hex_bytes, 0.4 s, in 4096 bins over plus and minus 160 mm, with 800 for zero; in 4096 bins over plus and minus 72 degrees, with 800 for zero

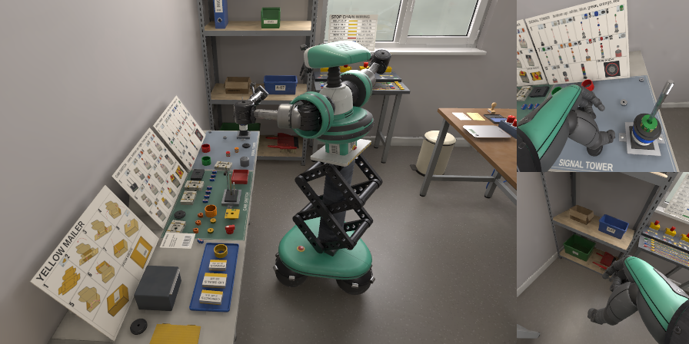R 262 621 2038, -39 92 0, 1 0 100, 43, tips 15 7 124, 15 86 125, 6 44 74, -10 40 66, -21 39 60. L -112 791 1772, -9 92 38, 95 -4 32, 25, tips 15 -19 125, 15 -75 125, 6 -44 74, -10 -41 65, -22 -40 59. Base. Camera 942, -1 55 84, 100 1 0

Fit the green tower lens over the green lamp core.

8008008008008008008F58008008008008008008008008008008008008008008004B03C97EF811809807A827FE8347F48027CA7FE800800800800800800800800800800800800
